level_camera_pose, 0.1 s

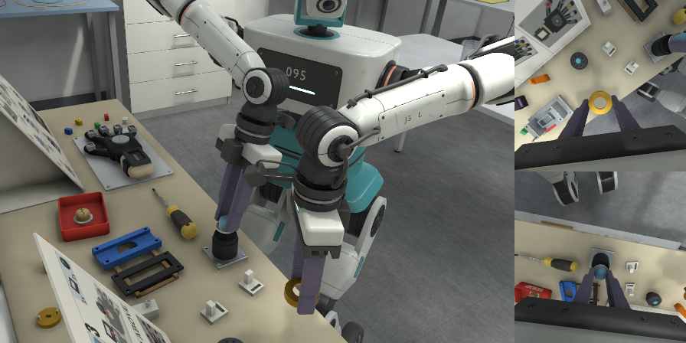R -20 531 703, -21 97 -14, 58 0 -82, 27. L 103 513 514, 0 100 0, -7 0 100, 53. Base. Camera 616, 3 52 86, 100 -7 0
R495633426479597486558500418027 L526628378500600500493500600053 B500500500

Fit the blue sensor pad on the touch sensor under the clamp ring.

R495634426479597485558500418023 L526628379500600500493500600043
